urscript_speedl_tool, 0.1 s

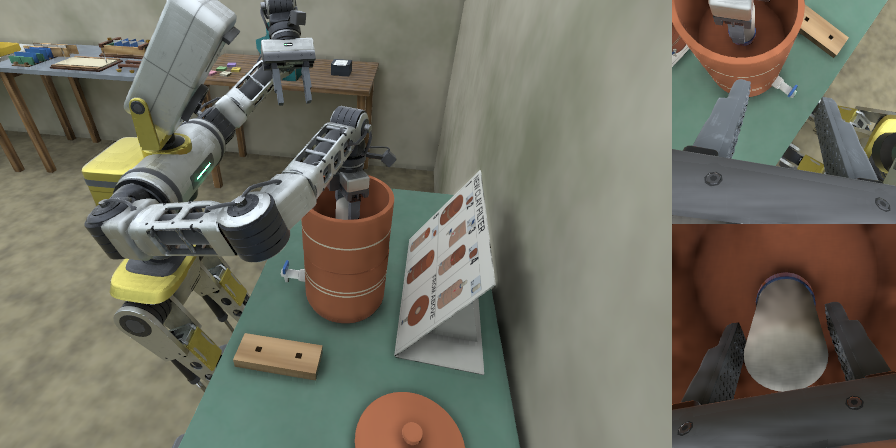R 29 508 711, 0 100 1, 36 0 -93, 60. L -87 301 854, 16 78 -60, -97 0 -25, 50. Base. Camera 1585, 1 60 80, 100 -1 0

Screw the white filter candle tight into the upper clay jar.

speedl(in_tool([0.000, 0.000, 0.000, 0.00, 0.00, 0.03]), a=5) # right
rq_move(160) # right
speedl(in_tool([0.000, 0.000, 0.000, 0.00, 0.00, 0.00]), a=5) # left
rq_move(140) # left
set_base([0.000, 0.000, 0.00])
